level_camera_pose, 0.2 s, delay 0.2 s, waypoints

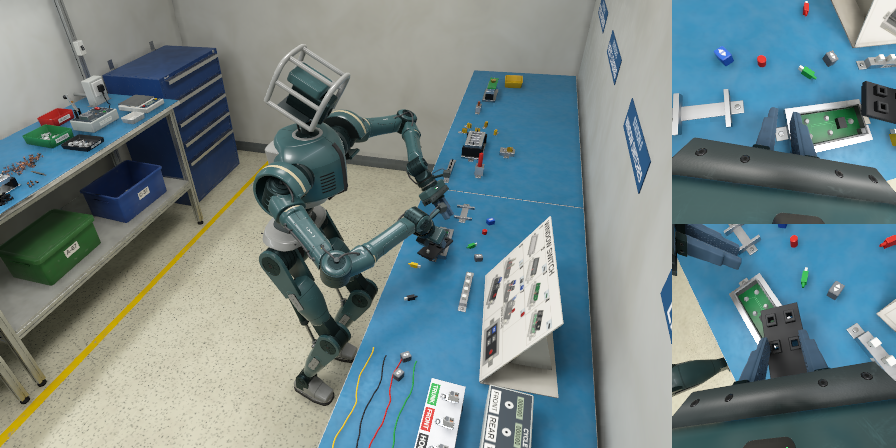R 273 1015 1270, 41 79 46, 74 0 -67, 41. L 345 1033 1446, 51 74 -45, -65 -1 -76, 19. Base. Camera 1101, -4 59 81, 100 6 0
R568754567541579546574500433041 L586758612551574455435499424019 B500500500

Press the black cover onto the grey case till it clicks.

R572758583527579556590500457029
